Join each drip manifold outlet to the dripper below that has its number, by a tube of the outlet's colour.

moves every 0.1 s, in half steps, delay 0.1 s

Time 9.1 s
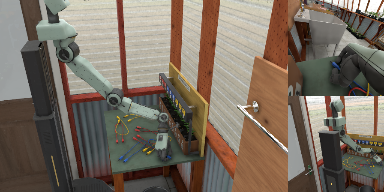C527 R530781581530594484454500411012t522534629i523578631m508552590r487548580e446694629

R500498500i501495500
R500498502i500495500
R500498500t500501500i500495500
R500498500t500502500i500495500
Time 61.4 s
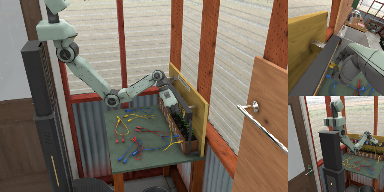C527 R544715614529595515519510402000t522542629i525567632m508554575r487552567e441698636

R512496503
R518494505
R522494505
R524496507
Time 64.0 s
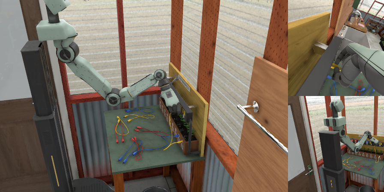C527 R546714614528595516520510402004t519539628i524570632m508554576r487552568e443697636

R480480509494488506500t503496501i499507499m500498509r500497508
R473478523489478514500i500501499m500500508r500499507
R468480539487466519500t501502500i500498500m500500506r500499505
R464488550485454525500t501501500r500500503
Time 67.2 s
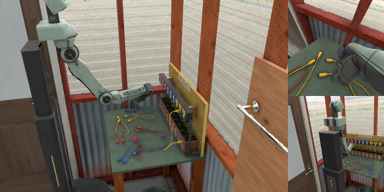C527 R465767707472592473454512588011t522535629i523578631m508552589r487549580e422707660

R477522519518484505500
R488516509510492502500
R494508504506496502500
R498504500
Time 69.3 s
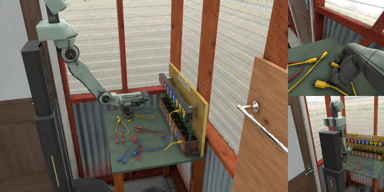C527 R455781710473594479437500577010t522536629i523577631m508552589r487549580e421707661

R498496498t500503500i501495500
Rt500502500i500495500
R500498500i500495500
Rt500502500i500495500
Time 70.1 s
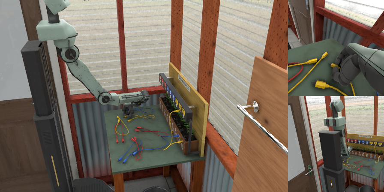C527 R455779710473594479437499577000t522541629i525567632m508552589r487549580e420708661

R500486500t501506497i501493497m500500497r500500497
R500480500i501493497m500500496r500500497
R500480500t500507497i501492496m500500496r500500496
R500486500t501508497m500500496
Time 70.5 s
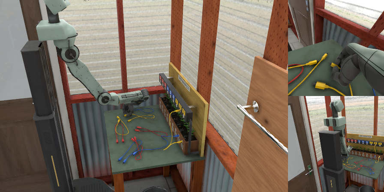C527 R455776710473594479437499577000t522541629i525567631m508552585r487549576e419708661

R500492500t501509496i502492495m500500496r500501497
Ri502491495m500500497r500501497
Rt501509496m500501497
Rt501510495i502490494r500501498
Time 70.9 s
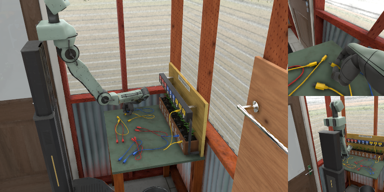C527 R455774710473594479437499577000t522541629i525567631m508553581r487550572e419708661

hold
Rt501511495i502489494m500500498r500501498
R502496498498502500500
R508486494494506498500i501488493m500500498r500501498
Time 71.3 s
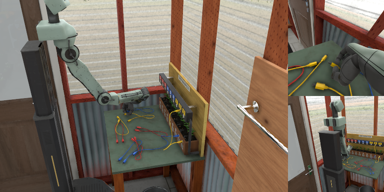C527 R455774710473594479437499577000t522542629i526567631m508554579r487551570e419708661

R519476489488512495500
R529472479480524495500
R537472472474534495500
R544476464468542495500t502514493i502486491m500501499r500500499
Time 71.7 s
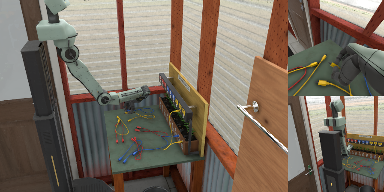C527 R460769706473592472448511585000t522542629i526567632m508554577r487552568e420708659

R548478460464550492500t502515493i502485491
R550480458462552490500t502516492
R546484460464554490500i503484490m500499501r500500501
R544486462468554491500t502516491m500499502
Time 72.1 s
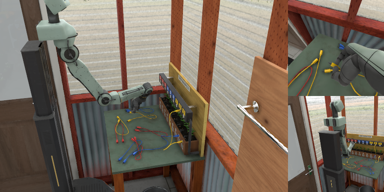C527 R470764697464584460484537592000t522542629i524567632m508554576r487552567e422708657

R544488460469554489500t502517491i503483489r500499502
R544490460471556489500i502482488
R542492462473556487500t503518490m500500501
R542494460473556485500
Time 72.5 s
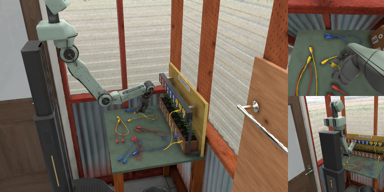C527 R479761688452578460526556578000t522542629i525567632m508553578r487551569e423708654

R542494460473556483500t503519489i504481487
R542496460473554483500
R544500458473554481500
R544500456473554477500t503521488i505480486m500500499
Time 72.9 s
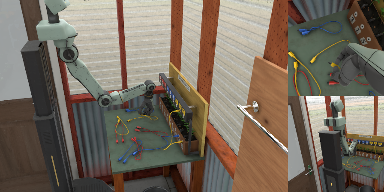C527 R488760679445577466561564546000t523542629i524566632m508553578r487551569e423708653

R544502456473552475500
R542502454471550473500t503522488i505479485r500501499
R542504454471550471500
R542504454471548469500t503523487i505478484m500500499
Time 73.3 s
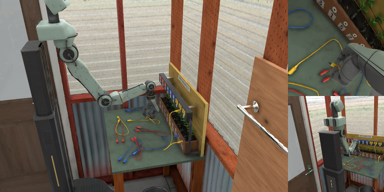C527 R497760671447580472582557509000t523542629i524567632m508553578r487551569e423708653

R542504452472546467500
R542504450474544463500
R540504450476544459500t503523486i505477483m500501499r500500499
R538504450478542457500
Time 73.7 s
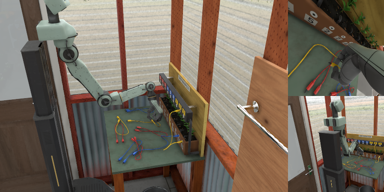C527 R508762658460588473588528462000t523542629i525567632m508553577r487552568e422708653

R538504452482542455500
R538504452486540451500
R538504452488538449500
R536504452494538448500
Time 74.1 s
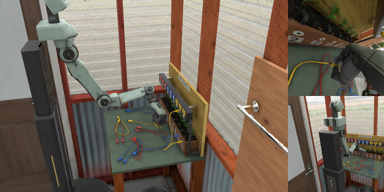C527 R518762647484595472574493433000t523542629i525567632m508554576r487552568e421709652

R536504452499536446500
R534504452503534446500
R532504455507532446500
R528504459510528452500
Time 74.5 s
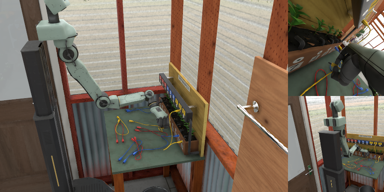C527 R528763636515595473545469416000t523542629i525567632m508554576r487552568e420710650

R526504467510522460500
R525504475509518468500
R523502485507512478500t503521488i505479485
R514500493502506490500t502517491i504482488m500500498r499501499
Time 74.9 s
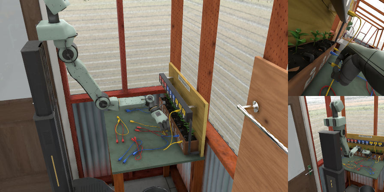C527 R535763630537590476521467408000t523542629i525567632m508554576r487552568e421709649

R508498498500502496500t501513494i503486491r499501498
R504500500t501511495i503488492
Rr501500500
Rm500500501r500500501
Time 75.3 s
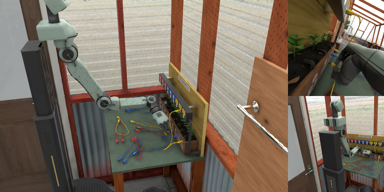C527 R537763629539589476519466408000t523542629i525567632m508554574r486552566e422709649

hold
hold
R504500500
R508502498
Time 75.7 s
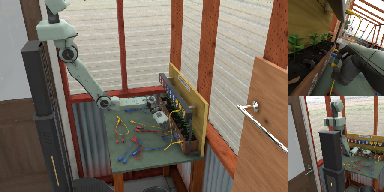C527 R537763629539589476519466408000t523542629i528566631m508554575r486552567e422709649

R510502498
R512502501
R512498503
R510498502
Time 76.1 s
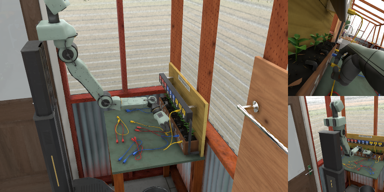C527 R539764629539589476519466408000t523542629i528566631m508554575r486552567e426707650

R508498504
R508498504t504513494i499487492m500500501
R506498504t505515492i500485490
R504498502t505517491i500483489
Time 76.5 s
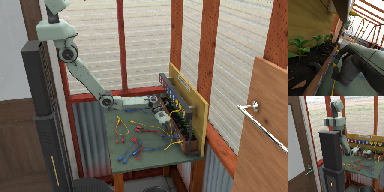C527 R540763630539589476519466408000t521542629i528566632m508554575r486552567e427706650

Rt506519489i503480486
Rt505521488i505479485
hold
Rt503519490i504482488m500500499
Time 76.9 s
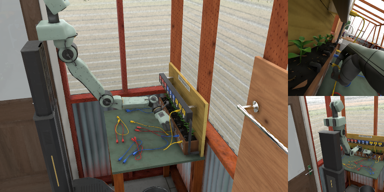C527 R541763630539589476519466408000t523542629i525566632m508554576r486552567e427706650

R502498500
R506496502t503517491i504484489
R510494506t502515492i503485490
R512494507t502513494i503487492m500500501
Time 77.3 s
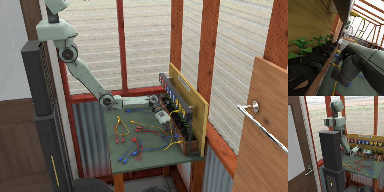C527 R541763630539589476519466408000t523542629i525566632m508554575r486552567e428706650

R510494504t502511495i502489493
Rt502510495
R504496504t504509496
Ri502491494
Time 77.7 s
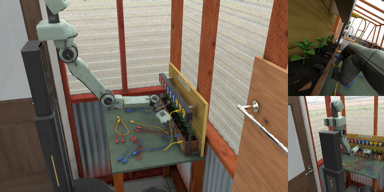C527 R542763631539589475519466408000t522542629i524566632m508554576r486552567e429705651

Rt503508496
Rt503510495i502489493r501499501
Rt504518490i504483488m500499502r501499502
Rt505524486i506478483m500499501
R506498502
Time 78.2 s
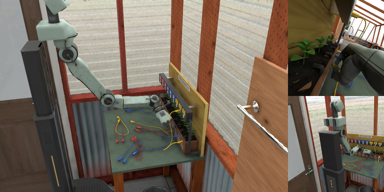C527 R542763631539589476519466408000t522541629i524566632m508554576r487552568e429705651

R510498504t505525486i506476483m500500499r500500499
R514496507
R520496507
R524496509
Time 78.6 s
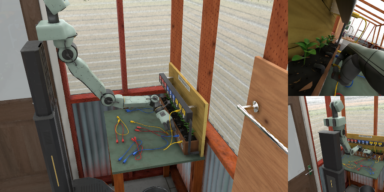C527 R543763631539589475518466408000t522542629i524567632m508554576r487551568e431704651

R524496509
R522496509t505524485
R522496509
R522496509
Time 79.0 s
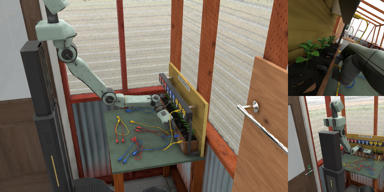C527 R544762631539589475518466408000t520543629i524567633m508554576r487551568e433703652

R520496509
hold
hold
R512498507t504512494i503486492
R506498502t501500500i500499500
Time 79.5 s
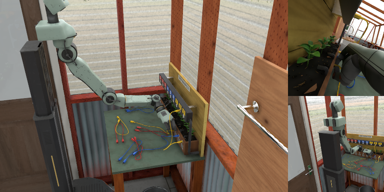C527 R545762631539589475518466408000t519543629i524567633m508554576r487551568e432703652

R504500502t500499500i500501500
R500500500
R492502498t500499500i500501500
R486502495t500498500i500501500
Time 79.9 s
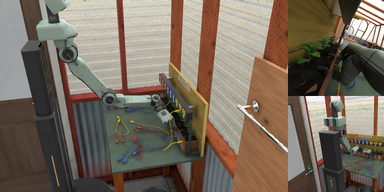C527 R545762632540589476519466408000t519542629i524569633m508554576r487551568e431704651

R476504493t500494500i499505499m500500501r500500501
R472502493t502494500i499506498m500499506r500498505
R480502495t503497500i500504498m500498509r500499506
Rt502501500i500500499m500499509r500499507
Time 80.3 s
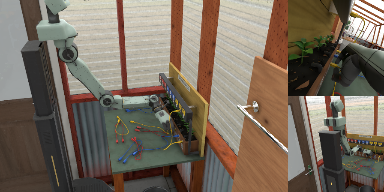C527 R540763630539589476519466408008t520536629i524574631m508553580r487550571e426707650

Rt501503500m500500506r500499506
Rt501503500m500501504r500498505
Rt501501500i500498500m500501503r500499504
R498498500t501504500i501495500r500500502
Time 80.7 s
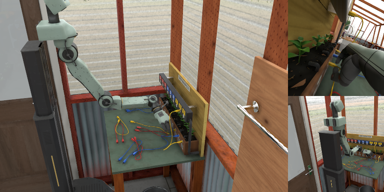C527 R540763630539589476519466408005t522539629i524573631m508552588r487548579e426707650

R496498500i501495500
Rt500504500i501495500
Rt500498500i501495500
R504500500t500499499i500499499
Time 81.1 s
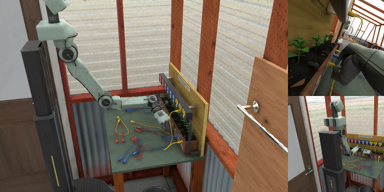C527 R539763630539589476519466408000t523542629i525568631m508553590r487549580e425707650

R508498502t501507496i501493495m500500498r500500498
R512498505t502516492i503486491m500499496r500500496
R516496507t503520489i504482488
R520494509t504522488i505480487m500500496r500500496
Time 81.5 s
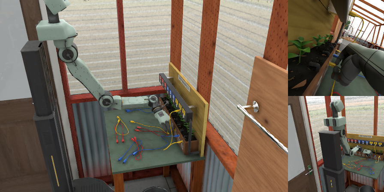C527 R540763630539589475518466408000t522542628i525567630m508553588r487549578e426707650

R524494509t504522487i505479486m500500496r500500497
R526494509m500500496r500500497
R524494509m500500496r500500497
Rt507522487i505479485m500500496r500501497
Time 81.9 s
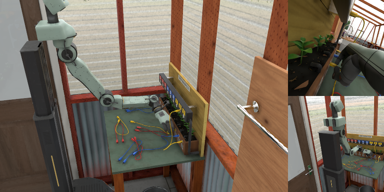C527 R541763630539589475518466408000t518543628i524567631m508552582r487549573e428705651

Rm500500496r500501497
hold
Rm500501498r500501498
hold
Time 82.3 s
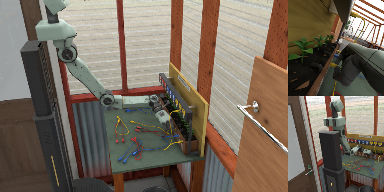C527 R541763631539589475518466408000t517543628i524567631m508553577r487550569e429705651

R512496505m500502499r499501498
R504498502
R500498500
R496498500
hold
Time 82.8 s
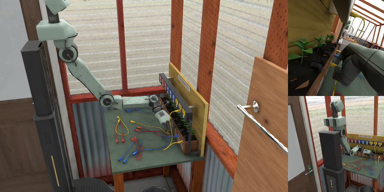C527 R541763630539589476519467408000t518543628i524567631m508554576r486551567e427706650

R498498500
hold
hold
R500498500t503512494i502489494
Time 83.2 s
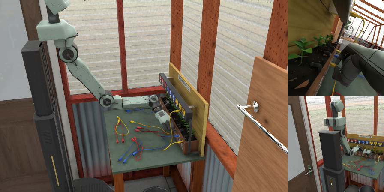C527 R541763630539589476519466408000t519543629i525567631m508554576r486551567e427706650

R502498500t500501500i500499500
Rt500499500i500501500
hold
Rt501499500i500502500
Rt501498500
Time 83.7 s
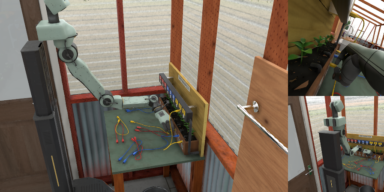C527 R541762630539589476519466408001t518541629i524568631m508555576r486551567e427706650

R496498500t501494500i499505500m500500501r500500501
R492496502t502491500i499509499m500499506r500498506
R486490503500496504500t503494500m500500507r501497508
R480484507498492510500t502499500m500500507r501498508
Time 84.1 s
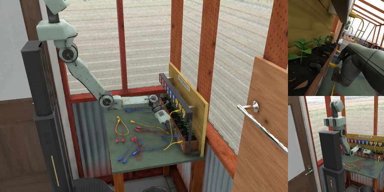C527 R540762631539589476519466408011t520534629i524575631m508554580r486549571e425707650

R469486517495482520500m499499506r500500506
R465488530493474528500t501501500m499499505
R456496538494466538500m500499504r500500502
R450502544498462544500
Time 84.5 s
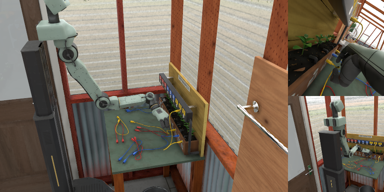C527 R532759636527594477539468414012t522535629i523578630m508553588r486549579e417711649

R446506546504460546500r500500501
R446510548508458548500
R446512546516456547500
R444512545522456545500
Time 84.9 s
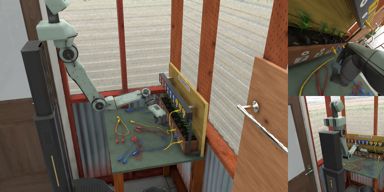C527 R519761646498599485572491431012t522534629i523578630m508552589r486548580e412713648

R446512546526454541500
R448512544530454535500
R450512542531452529500
R452512538531448525500
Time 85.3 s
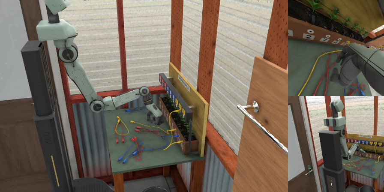C527 R506764657473596499589525462012t522534629i523578630m508552589r486548580e410714645

R454512538531444519500
R454512538531444513500
R452512536530444507500
R452512536530442501500
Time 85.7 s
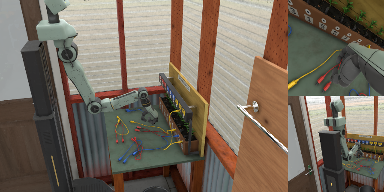C527 R496766665461592504592539504012t522534629i523578630m508552589r486548580e407715642

R450514536530442497500
R450512536530444493500
R448510536533444490500
R448508536533446486500
